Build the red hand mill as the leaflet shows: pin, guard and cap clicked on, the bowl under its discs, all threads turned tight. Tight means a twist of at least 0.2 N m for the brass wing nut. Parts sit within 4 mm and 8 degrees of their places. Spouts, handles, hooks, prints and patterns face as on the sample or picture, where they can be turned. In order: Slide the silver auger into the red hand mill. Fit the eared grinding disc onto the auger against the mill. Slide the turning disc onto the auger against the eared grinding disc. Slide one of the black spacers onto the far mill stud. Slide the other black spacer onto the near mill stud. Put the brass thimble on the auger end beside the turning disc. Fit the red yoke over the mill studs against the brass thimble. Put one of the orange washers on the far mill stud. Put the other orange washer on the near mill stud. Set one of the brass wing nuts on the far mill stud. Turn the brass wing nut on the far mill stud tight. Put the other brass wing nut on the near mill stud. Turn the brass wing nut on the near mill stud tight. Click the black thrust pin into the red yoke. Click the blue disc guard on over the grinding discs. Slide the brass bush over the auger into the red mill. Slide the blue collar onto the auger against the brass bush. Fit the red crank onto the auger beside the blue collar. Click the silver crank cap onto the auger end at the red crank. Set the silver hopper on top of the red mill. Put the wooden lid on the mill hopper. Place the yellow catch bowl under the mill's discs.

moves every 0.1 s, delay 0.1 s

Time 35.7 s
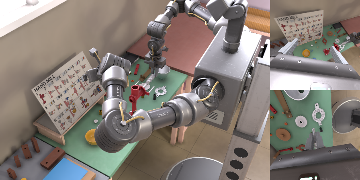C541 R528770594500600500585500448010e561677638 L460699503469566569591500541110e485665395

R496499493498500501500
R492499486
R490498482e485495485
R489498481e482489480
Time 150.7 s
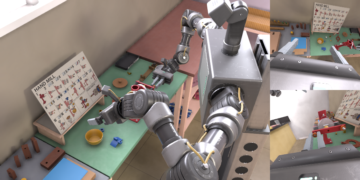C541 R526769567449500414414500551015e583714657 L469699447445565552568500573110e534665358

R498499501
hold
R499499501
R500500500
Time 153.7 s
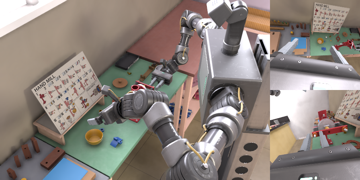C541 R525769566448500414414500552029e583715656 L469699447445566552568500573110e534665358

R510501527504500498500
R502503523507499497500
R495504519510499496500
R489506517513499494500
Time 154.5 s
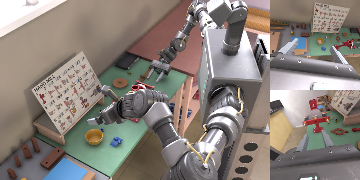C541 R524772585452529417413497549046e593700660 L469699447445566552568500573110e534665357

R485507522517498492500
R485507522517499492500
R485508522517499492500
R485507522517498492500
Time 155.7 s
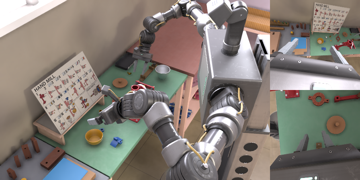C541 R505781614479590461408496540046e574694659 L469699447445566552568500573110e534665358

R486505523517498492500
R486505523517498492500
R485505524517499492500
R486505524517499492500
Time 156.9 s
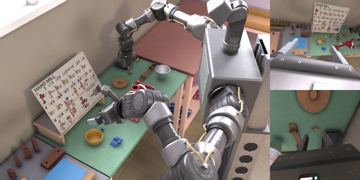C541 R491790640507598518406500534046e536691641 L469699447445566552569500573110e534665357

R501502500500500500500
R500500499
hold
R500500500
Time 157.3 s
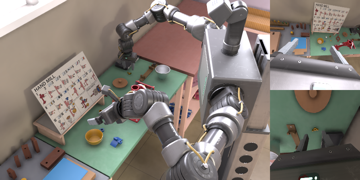C541 R491792640507598518406500534046e536693641 L469699447445566552568500573110e534665358

hold
hold
hold
hold
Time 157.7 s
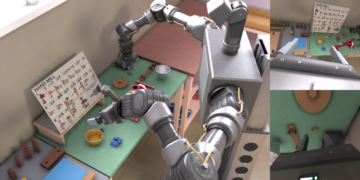C541 R491792640507598518406500534046e536693641 L469699447445566552568500573110e534665358

hold
hold
hold
R501508502
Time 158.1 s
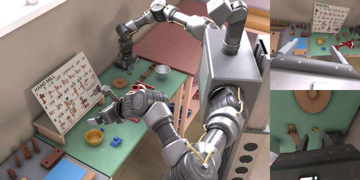C541 R491792640507598518406500534046e536693641 L469699447445566552568500573110e534665358

R501517503
R501521503
R501520504
R502518503
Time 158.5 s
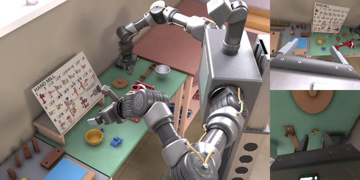C541 R491797641507598518406500534046e535696640 L469699447445566552568500573110e534665358

R502514502
R501510501
R500506501
hold
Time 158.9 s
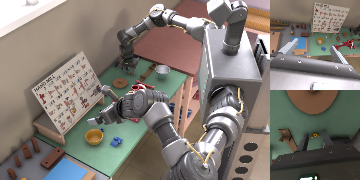C541 R492804642507598518406500534046e535700639 L469699447445566552568500573110e534665358

hold
R500500500
hold
R500500500500500500469
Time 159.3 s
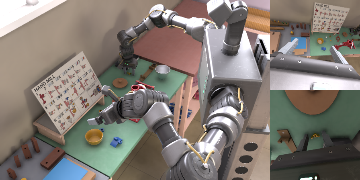C541 R492804642507598518406500534046e535700639 L469699447445566552568500573110e534665358

hold
hold
hold
hold
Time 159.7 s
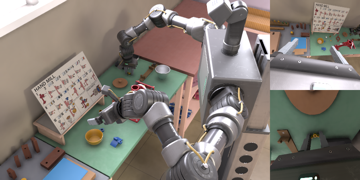C541 R492804642507598518406500534028e535700639 L469699447445566552568500573110e534665358

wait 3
R499490498
R499479496
R499470493499500501500
R500468490497500502500
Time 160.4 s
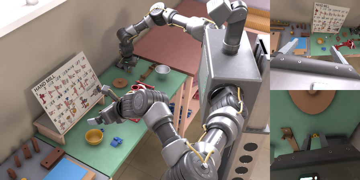C541 R491799641506598518406500534028e535698640 L469699447445566552568500573110e534665358

R501474488495499504500
R503483486493498506500
R506490485490498508500
R507493483487498510500
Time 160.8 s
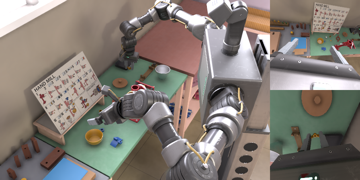C541 R492789636499599510405496532028e542692645 L469699447445566552568500573110e534665358

R508494481486497511500
R507493479486497512500
R507493479486497512500
R508493479485497512500
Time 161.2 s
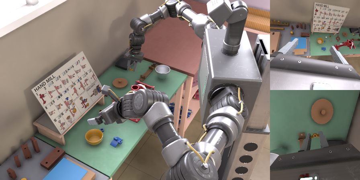C541 R495786627483598491406486530028e557692653 L469699447445566552569500573110e534665358

R508493480485497512500
R508492480486497512500
R509492480486497512500
R508492480486497512500
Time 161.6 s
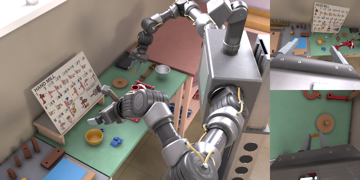C541 R498783619467590470408476530028e572694658 L469699447445566552568500573110e534665358

R508492480486497512500
R508492480485497512500
R509491481486497512500
R509491481486497512500
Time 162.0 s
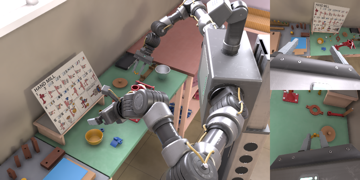C541 R502779609453572449412465532028e587695660 L469699447445566552568500573110e534665358

R509490481486497512500
R509490481486497511500
R510490481486497511500
R510490481486497512500
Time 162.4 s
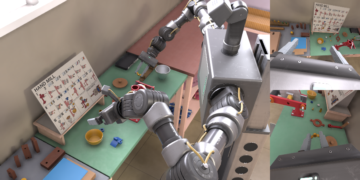C541 R506775601445552434417457536028e592697661 L469699447445566552568500573110e534665358

R510491482486497512500
R509490483486497511500
R508491484488498510500
R505492484490498509500
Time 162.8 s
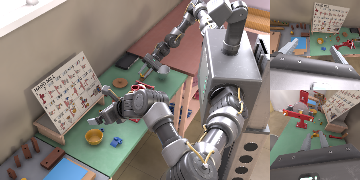C541 R510771594441531425422452541028e591699660 L469699447445566552568500573110e534665358

R500494481492498507500
R495496479495499504500e483510497
R493498481497500502500
R493499486499500501500
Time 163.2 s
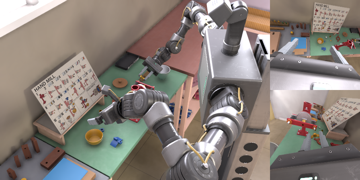C541 R509769586441518422426450545028e586704659 L469699447445566552568500573110e534665358

R496500492
hold
hold
hold
hold
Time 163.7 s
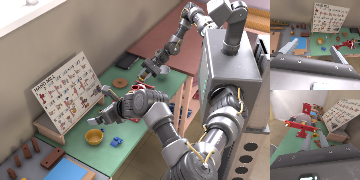C541 R508769583441517421426450545028e583705659 L469699447445566552568500573110e534665358

R500500498
R499500497
R498500496
R497500495
R497500495
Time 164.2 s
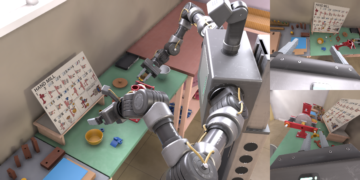C541 R507769582441517421426450545028e583706659 L469699447445566552568500573110e534665358

R498500496
R498500497
R498500496
R498500496
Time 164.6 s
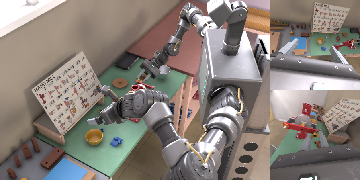C541 R506769580441517421426450545028e581707658 L469699447445566552568500573110e534665358

R498500496
R498500497
hold
hold
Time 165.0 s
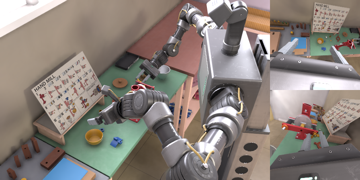C541 R505769579441517421426450545028e580707658 L469699447445566552568500573110e534665358

hold
R500500500
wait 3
R500500499500500500511
hold
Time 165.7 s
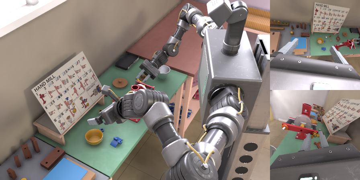C541 R505769579441517421426450545028e580707658 L469699447445566552568500573110e534665358

hold
hold
hold
hold
R504500508
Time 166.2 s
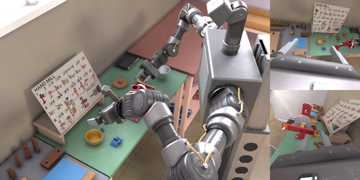C541 R505769579441517421426450545039e580707658 L469699447445566552568500573110e534665358

R509500515
R509500514498498501500
R505500508495497503500
R501500503493496504500
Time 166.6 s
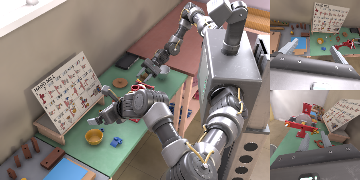C541 R508769583441516421426450545039e583706659 L469699447445565552568500573110e534665358

R500500500492495505500
R499500498492495505500
R498500496494496504500
R496500493497497502500
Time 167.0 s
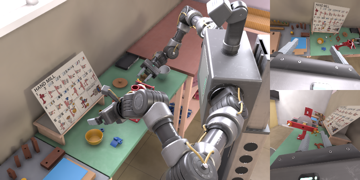C541 R508769584446504416426450545039e580711657 L469699447445566552568500573110e534665358

R494500490
R494500489499500500500
R495500491
R497500495
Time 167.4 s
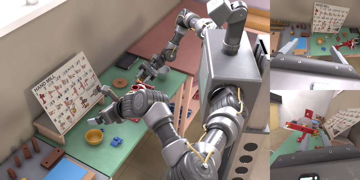C541 R506769580448500414426450545039e576714656 L469699447445566552568500573110e534665358

hold
hold
R500500500500500500482
hold
hold
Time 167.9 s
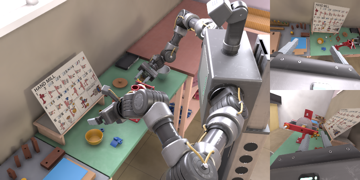C541 R505769579448500415426450545039e575715655 L469699447445566552568500573110e534665358

hold
hold
hold
R500500500489500481500
R500500500478500463500
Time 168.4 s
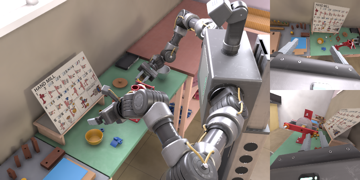C541 R505769579448500415426450545028e575715655 L469699447445566552568500573110e534665358

R500500500473500455500
R500500500473500454500e501500500
R500500500473500454500
R500500500473500455500
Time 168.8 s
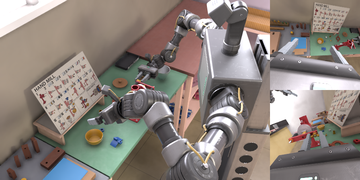C541 R505769579448500415416518551028e577715655 L469699447445566552568500573110e534665358

R500500500473500455500
R500500500473500455500
R500500500473500455500
R500500500472500454500e501501500
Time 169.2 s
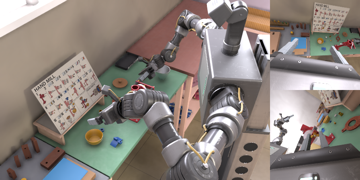C541 R505769579448500415451582530028e578716656 L469699447445566552568500573110e534665358

R500500500472500454500
R500500500473500455500
R500500500472500454500
R500500500472500454500
